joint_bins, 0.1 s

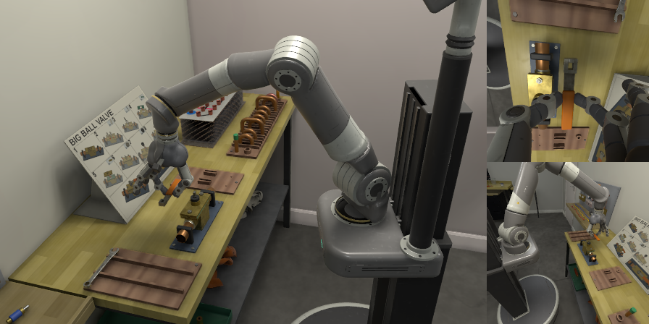R joints -26 26 -46 102 4 66 -33, 597 -102 143, 8 -3 -100, 97 -22 8, 14, tips 0 -19 175, 30 97 175, 0 18 178, -30 95 176. Torso joints 666. Base. Camera 306 1044 932, 5 -85 -52, -100 -3 -4

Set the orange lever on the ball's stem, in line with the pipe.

132 122 125 132 124 128 123 0 128 128 128 128 128 128 128 128 128 128 128 128 128 128 128 128
